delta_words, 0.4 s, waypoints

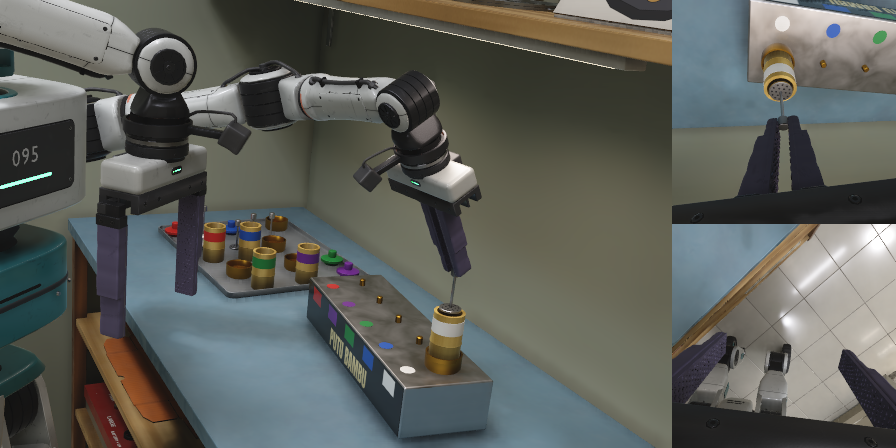R -164 376 879, 0 100 0, -38 0 -92, 128. L 204 391 1143, 39 88 28, -59 0 81, 11. Base. Camera 637, 3 29 96, 100 -9 0

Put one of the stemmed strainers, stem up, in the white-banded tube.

R right 0 L down 32 tipaway 0 close 11 B500500500
